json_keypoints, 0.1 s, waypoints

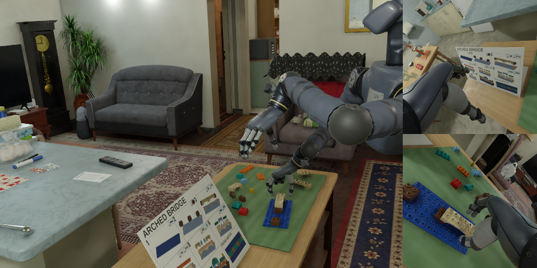R 416 -195 73, 4 -1 -100, 98 -18 4, 52, tips 15 13 124, 24 80 125, 7 80 125, -10 40 62, -21 39 56. L 532 162 395, 0 0 -100, -91 -42 0, 96, tips 15 12 123, 21 -106 124, 4 -106 125, -13 -107 122, -28 -104 102. Base. Camera 628 1285 792, 7 -96 -29, -100 -5 -6
{"right": {"points": [410.6, -194.5, 193.3, 380.3, -188.9, 71.9, 451.4, -201.6, 75.1], "thumb": [14.7, 12.9, 124.0], "index": [23.8, 80.1, 124.9], "middle": [6.6, 80.5, 124.8], "ring": [-9.6, 40.3, 61.6], "little": [-21.3, 39.2, 55.7]}, "left": {"points": [532.2, 162.7, 514.8, 479.7, 137.8, 394.8, 584.8, 186.9, 394.7], "thumb": [15.1, 12.0, 123.1], "index": [21.1, -105.7, 124.2], "middle": [4.0, -106.2, 125.3], "ring": [-12.5, -106.9, 121.5], "little": [-28.1, -104.4, 102.2]}, "base": [0.0, 0.0, 0.000]}

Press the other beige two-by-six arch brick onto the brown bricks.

{"right": {"points": [366.0, -272.9, 205.7, 335.3, -280.0, 84.2, 407.0, -264.3, 87.4], "thumb": [14.8, 12.2, 123.9], "index": [23.7, 80.9, 125.0], "middle": [6.5, 81.0, 124.7], "ring": [-9.6, 40.2, 64.7], "little": [-21.3, 39.1, 57.4]}, "left": {"points": [531.4, 162.7, 514.9, 479.5, 137.2, 394.8, 584.5, 186.4, 395.0]}, "base": [0.2, 0.0, 0.000]}
